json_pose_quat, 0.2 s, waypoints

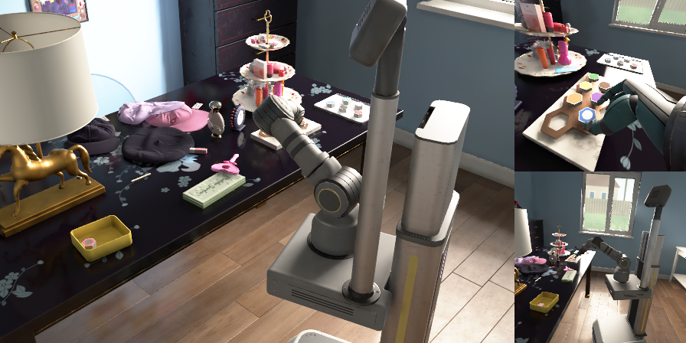R 423 -490 55, 58 -20 -79, -33 -94 0, 24, tips 13 14 105, 13 65 105, 5 36 62. Base. Camera -301 1211 988, 38 -77 -52, -90 -44 0
{"arm": {"position": [0.423, -0.490, 0.055], "rotation": [0.055, 0.932, -0.159, 0.319], "gripper": 0.024, "thumb": [0.013, 0.014, 0.105], "index": [0.013, 0.065, 0.105], "middle": [0.005, 0.036, 0.062]}, "base": [0.000, 0.000, 0.000]}

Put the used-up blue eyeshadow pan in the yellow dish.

{"arm": {"position": [0.436, -0.495, 0.037], "rotation": [0.055, 0.933, -0.158, 0.320], "gripper": 0.025, "thumb": [0.013, 0.013, 0.105], "index": [0.013, 0.064, 0.105], "middle": [0.005, 0.037, 0.061]}}
